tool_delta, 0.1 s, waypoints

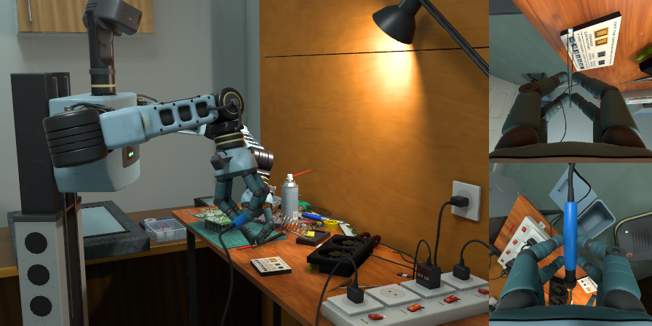R -2 293 1077, 20 96 -17, -91 25 32, 13, tips 19 -14 131, 19 15 130, -19 15 130, -19 -15 130. L 23 435 1367, -5 82 -57, 100 1 -6, 3, tips 19 9 130, 19 -10 131, -19 -8 130, -19 8 130. Base. Camera 517, 0 17 99, 100 1 0

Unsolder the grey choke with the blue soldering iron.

R500500499500500500487t500525487i499461472m499461473r499538472 L438541544480499472497t500499499i500502499m500508497r500493497 B500500500
